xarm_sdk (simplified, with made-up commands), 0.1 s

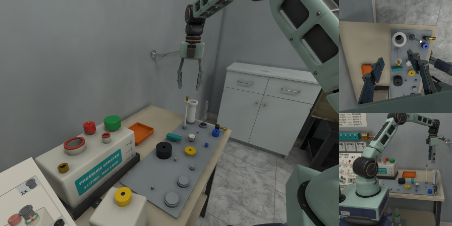R 517 -366 989, 0 1 -100, -96 -30 0, 70. Base. Camera 224 315 1232, 44 -76 -47, -86 -51 3
arm.set_servo_cartesian([517.1, -366.4, 988.9, -180.0, 0.6, -72.8])
arm.set_gripper_position(429)
base.move(0.0, 0.0, 0.0)

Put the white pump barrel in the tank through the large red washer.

arm.set_servo_cartesian([505.7, -400.4, 952.9, -180.4, 0.3, -66.3])
base.move(-0.1, -0.1, 0.0)
